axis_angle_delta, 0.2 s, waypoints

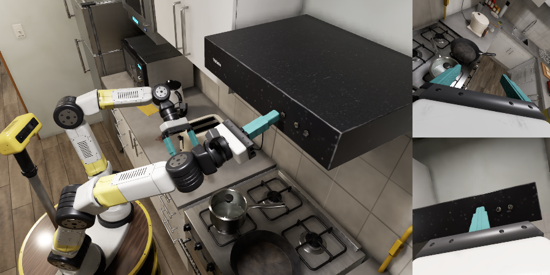R 730 50 1688, 68 68 28, 70 -71 1, 0. L 426 220 1328, 58 -53 -62, -47 -84 28, 110. Camera 745 -599 2146, -22 74 -64, 96 28 -1

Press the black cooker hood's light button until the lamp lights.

right position: 0.8 0.8 0.0; rotation: 0.81 -0.48 -0.34 0.3
left position: 0.0 0.0 0.0
